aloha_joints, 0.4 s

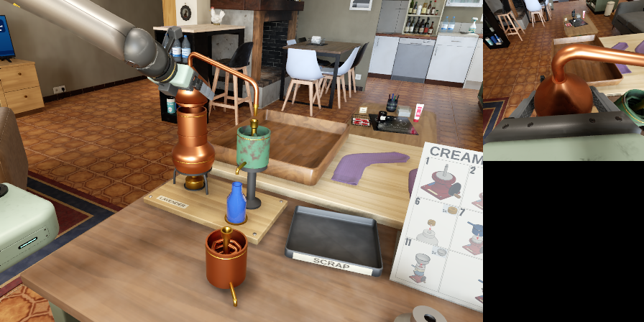R joints -20 13 36 110 64 25 91, 315 525 285, 1 82 -57, 100 -1 0, 100. Torso joints 409. Base. Camera 834 -179 499, -42 80 -43, 88 47 3
[-0.353, 0.232, 0.621, 1.923, 1.118, 0.436, 1.585, 0.90, 0.409, 0.000, 0.000, 0.000]

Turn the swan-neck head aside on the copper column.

[-0.320, 0.308, 0.618, 1.832, 1.024, 0.656, 1.494, 0.81, 0.409, 0.000, 0.000, 0.000]
